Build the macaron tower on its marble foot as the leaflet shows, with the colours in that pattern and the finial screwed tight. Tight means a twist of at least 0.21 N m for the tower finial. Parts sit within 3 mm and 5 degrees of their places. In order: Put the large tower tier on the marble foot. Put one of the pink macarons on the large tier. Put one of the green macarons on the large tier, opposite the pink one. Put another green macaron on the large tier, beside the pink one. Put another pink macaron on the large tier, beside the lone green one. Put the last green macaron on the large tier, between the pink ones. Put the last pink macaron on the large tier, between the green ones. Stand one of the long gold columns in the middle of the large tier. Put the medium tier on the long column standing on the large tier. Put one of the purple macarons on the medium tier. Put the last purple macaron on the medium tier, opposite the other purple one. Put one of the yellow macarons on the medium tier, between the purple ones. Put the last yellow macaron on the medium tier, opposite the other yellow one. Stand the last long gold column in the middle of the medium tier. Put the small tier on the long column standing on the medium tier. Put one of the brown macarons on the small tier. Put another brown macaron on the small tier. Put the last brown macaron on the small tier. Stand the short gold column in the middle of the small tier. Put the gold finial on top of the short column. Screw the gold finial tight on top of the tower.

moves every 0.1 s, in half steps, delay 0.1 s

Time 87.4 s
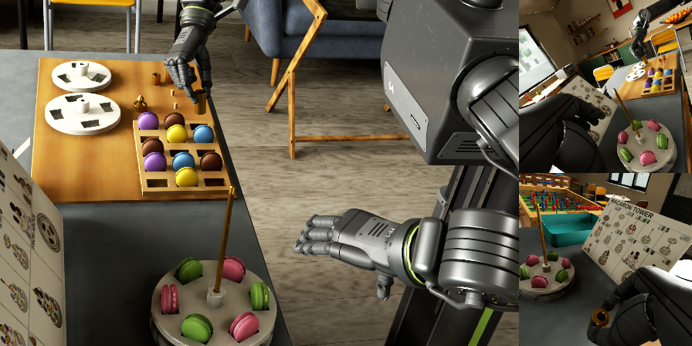C535 R495646509539586468434502425007t513525605i513552606m505537556r492535549l482534545e530610609 L544628394496593536579525443081t513510603i518411604m503410605r489410602l476412586e630620378

R536444338500498502500
R536444338500498502500
R535442340500500504500e420464361
R535442340500500504500e433456352
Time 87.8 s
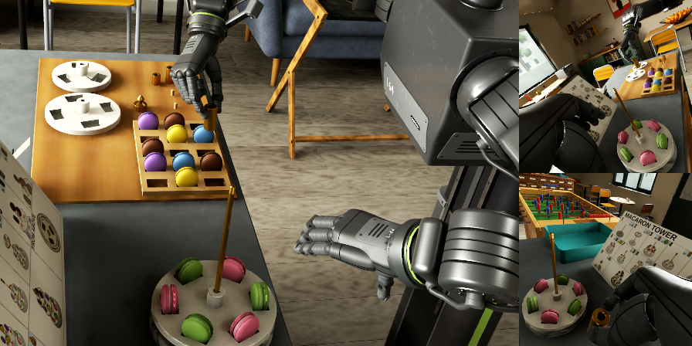C535 R500637483539587469435502424007t513525605i513552606m505537556r492535549l482534545e515608592 L544628394496593536579525444081t513510603i518411604m503410605r489410602l476412586e630620378

R535442340502502506500e445450343
R535444340e459452337
R535448342504504506500e475450338
R533456354
